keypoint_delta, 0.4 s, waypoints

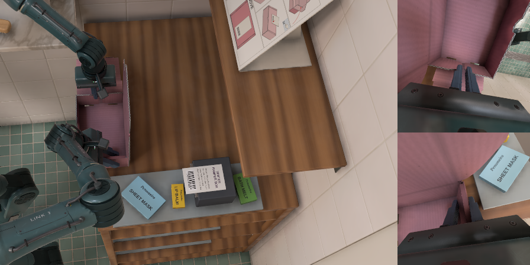R -98 1355 511, 63 78 5, 11 -3 -99, 24. L -156 1327 707, 2 100 -6, -99 1 -12, 9. Base. Camera 2156, 10 91 41, 99 -11 0

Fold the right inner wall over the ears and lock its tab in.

R500508492499500481494503530 L499511501492499498500500500 B500500500
